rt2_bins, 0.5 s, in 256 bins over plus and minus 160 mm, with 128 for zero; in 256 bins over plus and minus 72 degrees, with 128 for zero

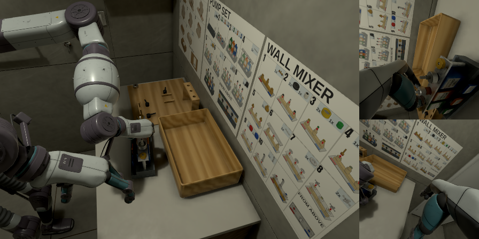R 613 -354 1210, 1 0 -100, 100 0 1, 119, tips 21 -14 152, 30 130 154, 6 130 154. L 697 10 1046, -4 72 -70, -100 -5 0, 14, tips 22 -35 153, 23 -83 155, 9 -56 79. Camera 765 -637 1711, 10 72 -69, 99 -11 2

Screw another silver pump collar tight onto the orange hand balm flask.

0 128 128 128 128 128 128 0 128 128 128 128 128 128 128 128 128 128 128 121 128 128 128 254 128 128 128 128 128 128 128 128 128
